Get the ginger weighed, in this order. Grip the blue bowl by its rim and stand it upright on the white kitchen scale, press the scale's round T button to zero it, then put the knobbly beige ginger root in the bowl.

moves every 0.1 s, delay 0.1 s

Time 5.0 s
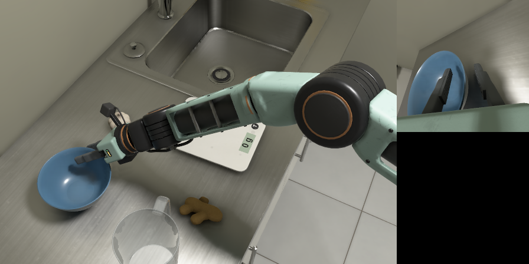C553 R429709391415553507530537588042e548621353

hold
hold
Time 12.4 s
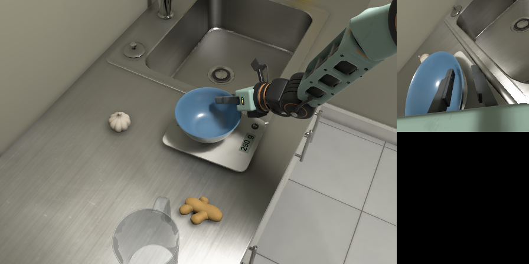C553 R510705432431555546571539559031e577589366

R503495496
R508488493
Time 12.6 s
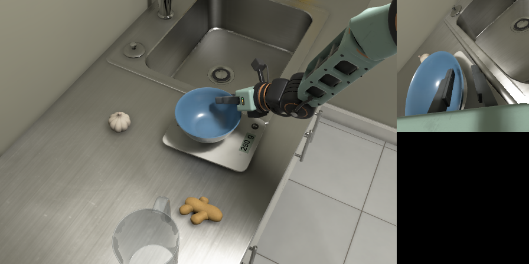C553 R510705432431555546571539559031e577589366

R517479488503498498500
R527472482506495495500
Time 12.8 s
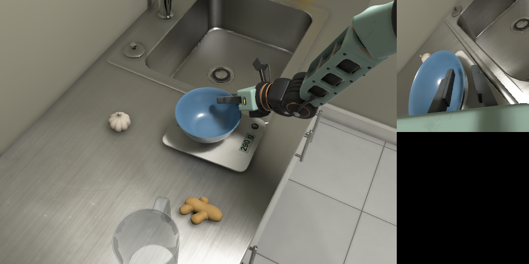C553 R512703431431555546571539559031e578587365

R535474478510492492500
R538480475512490490500
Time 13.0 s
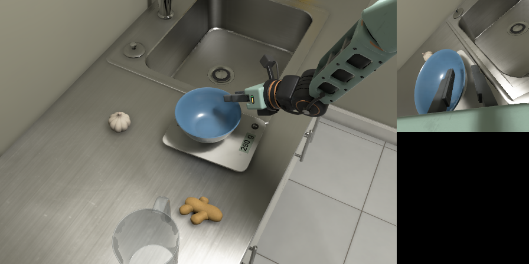C553 R516698428431556546570534563031e579582363

R537497478514490489500
R532514484514490489500
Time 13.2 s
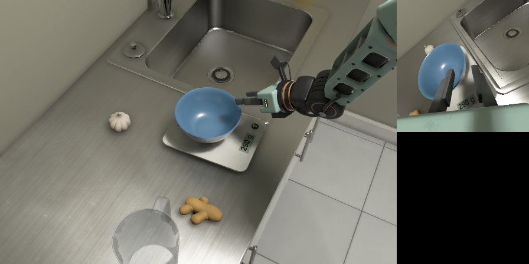C553 R523694423431556546567525570031e581576359

R523529490513490490500
R512536497512491491500
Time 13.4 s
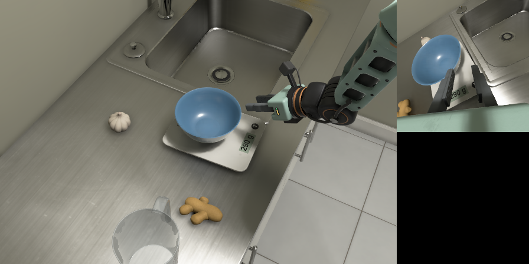C553 R528697420432557547565515575031e580575358

R502535503509493492500
R496530505507495494500
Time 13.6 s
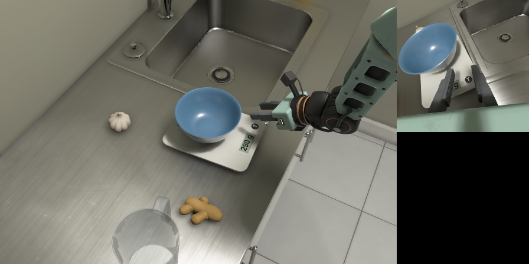C553 R530704420433557547561506579031e577579359

R494519502
R497510501
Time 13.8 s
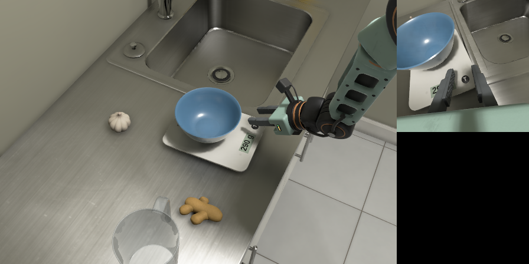C553 R529709421434558548559501581031e574584361

hold
hold
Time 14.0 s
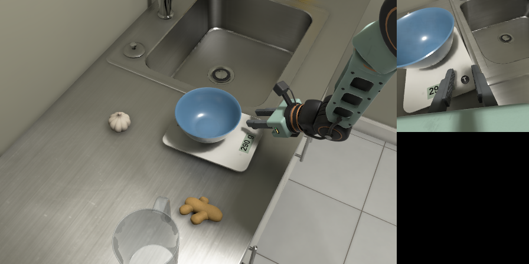C553 R529710422434558548558500581031e572587361

hold
R500500500500500500468
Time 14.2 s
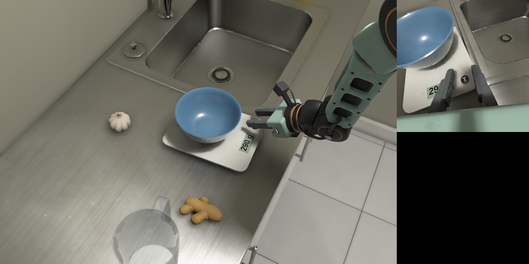C553 R529710422434558548558500581031e572587361

R500502500
R500504500
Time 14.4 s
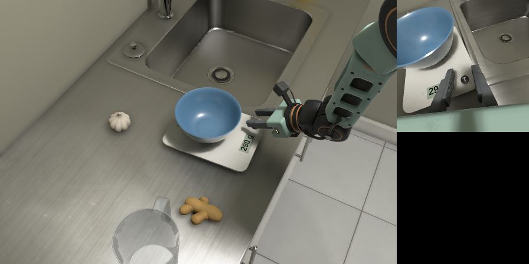C553 R529711422434558548558500581031e572587361

R500506500
R500506500
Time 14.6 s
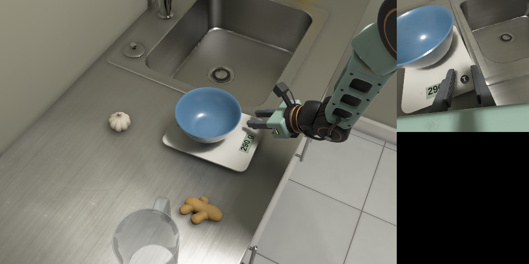C553 R529712422434558548558500581008e572588362

R501506500
R501506500
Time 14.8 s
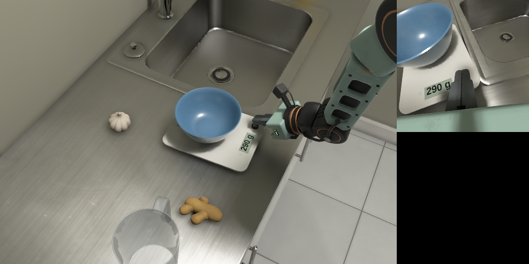C553 R529713422434558548558500581000e572589362

R501506500
R500506500
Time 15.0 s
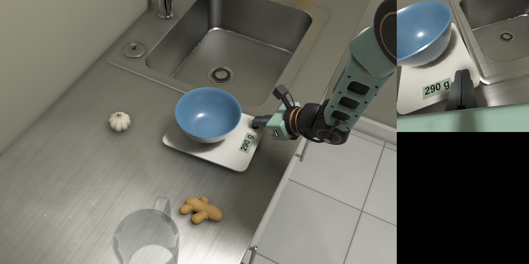C553 R529714422434558548558500581000e572589362

R500505499
R500505499
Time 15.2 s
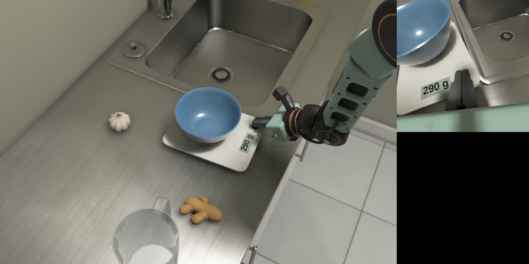C553 R529715422434558548558500581000e572591363

R500504499
R500504500
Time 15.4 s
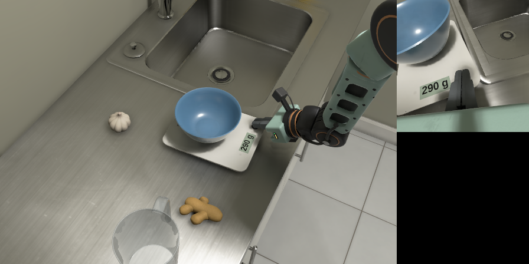C553 R529716422434558548558500581000e571591363

R500504500
R500504500
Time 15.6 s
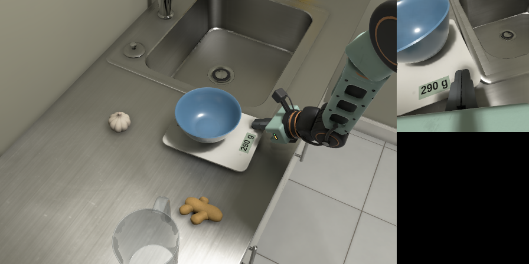C553 R529716422434558548558500581000e571592363

R500505500
R500500500
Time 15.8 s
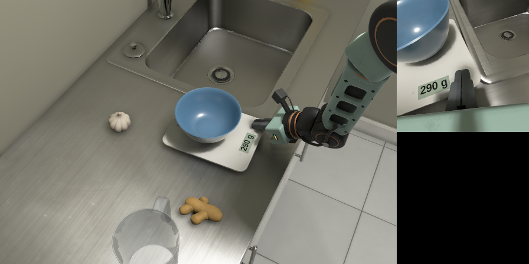C553 R529716422434557548558500581000e571592363

hold
hold
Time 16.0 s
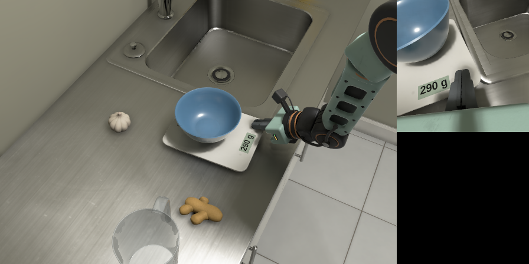C553 R529716422434557548558500581000e571592363

hold
hold
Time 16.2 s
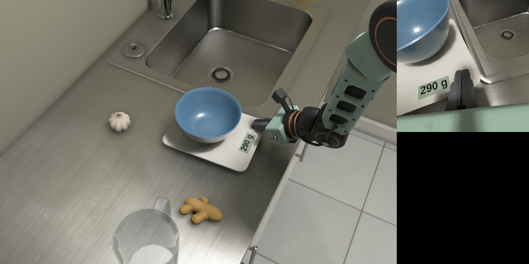C553 R529716422434558548558500581000e571592363

hold
R500494500
